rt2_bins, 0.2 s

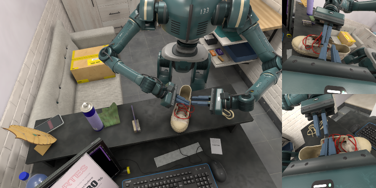R 452 24 83, 1 86 -51, 99 -9 -14, 2. L 441 60 95, -13 -95 -29, -99 9 14, 14. Base. Camera 951 -30 785, -59 -19 -79, -20 98 -9

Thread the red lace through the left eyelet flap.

0 128 128 128 128 128 128 255 120 122 130 128 128 128 222 128 128 128
